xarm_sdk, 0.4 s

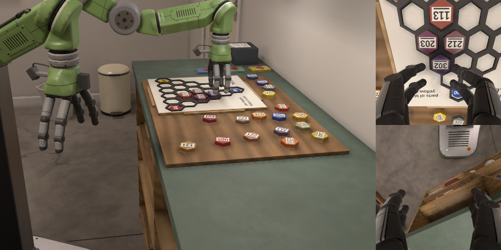R 392 -237 147, 0 0 -100, 0 100 0, 126, tips 18 -74 147, 18 74 147, -18 74 147, -18 -74 147. L 557 415 63, 0 0 -100, -45 89 0, 51, tips 18 34 147, 18 -34 147, -18 -33 147, -18 33 147. Base. Camera 902 -1003 554, -28 87 -40, 95 31 2
right.set_servo_cartesian([392.5, -237.2, 147.5, -180.0, -0.1, 180.0])
right.set_gripper_position(850)
right.move_thumb(18.4, -73.8, 146.7)
right.move_index(18.4, 73.6, 146.7)
right.move_middle(-18.4, 73.6, 146.7)
right.move_ring(-18.4, -73.6, 146.7)
left.set_servo_cartesian([557.2, 415.2, 62.6, -179.9, 0.0, -152.9])
left.set_gripper_position(347)
left.move_thumb(18.4, 33.8, 146.7)
left.move_index(18.4, -33.6, 146.8)
left.move_middle(-18.4, -33.1, 146.7)
left.move_ring(-18.4, 33.1, 146.7)
base.move(0.0, 0.0, 0.0)

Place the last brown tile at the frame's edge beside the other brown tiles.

right.set_servo_cartesian([392.4, -237.3, 147.5, -180.0, -0.1, 180.0])
left.set_servo_cartesian([575.2, 332.5, 68.7, -179.8, -0.1, -171.8])
left.set_gripper_position(350)
left.move_thumb(18.4, 34.1, 146.7)
left.move_index(18.4, -34.5, 146.9)
left.move_middle(-18.4, -33.3, 146.8)
left.move_ring(-18.4, 33.3, 146.8)
